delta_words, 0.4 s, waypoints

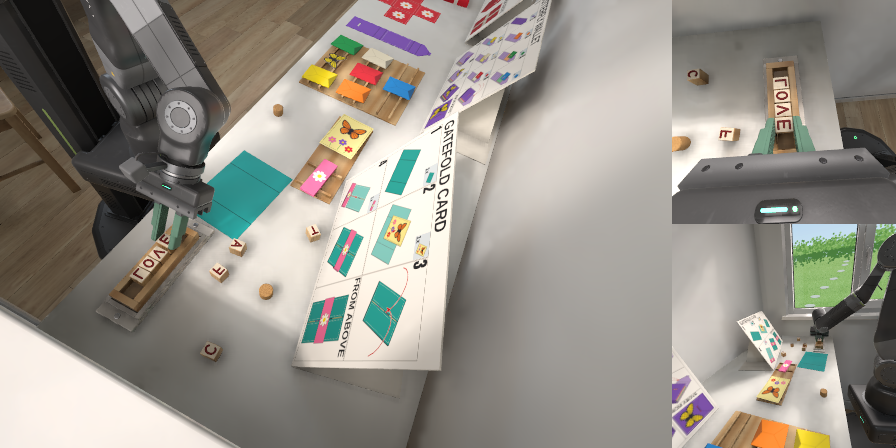R -217 562 285, -24 82 -52, -90 0 43, 25. Base. Camera 622, 13 85 51, 99 -15 0

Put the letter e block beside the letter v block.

R down 11 near 1 tipaway 0 close 13
